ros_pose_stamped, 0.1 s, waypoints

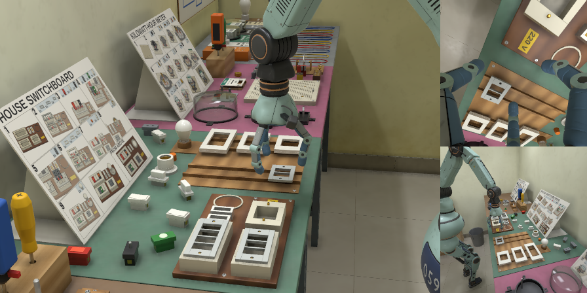R 220 -409 92, -2 1 -100, 91 -42 -2, 90, tips 0 -55 146, 46 26 146, -46 26 146. Base. Camera 571 689 611, -19 -90 -39, -98 22 -3
pose: {position: {x: 0.2198, y: -0.4088, z: 0.0916}, orientation: {x: -0.844, y: -0.536, z: 0.007, w: 0.009}}
gripper: {position: 0.0904}
thumb: {thumb_x: 0.0000, thumb_y: -0.0547, thumb_z: 0.1464}
index: {index_x: 0.0455, index_y: 0.0263, index_z: 0.1464}
middle: {middle_x: -0.0456, middle_y: 0.0258, middle_z: 0.1463}
base: {forward: 0.0000, left: 0.0000, turn_left: 0.000}

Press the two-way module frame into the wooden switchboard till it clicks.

pose: {position: {x: 0.1919, y: -0.4797, z: 0.0764}, orientation: {x: -0.844, y: -0.536, z: 0.009, w: 0.006}}
gripper: {position: 0.0897}
thumb: {thumb_x: 0.0000, thumb_y: -0.0545, thumb_z: 0.1464}
index: {index_x: 0.0452, index_y: 0.0264, index_z: 0.1464}
middle: {middle_x: -0.0452, middle_y: 0.0259, middle_z: 0.1460}
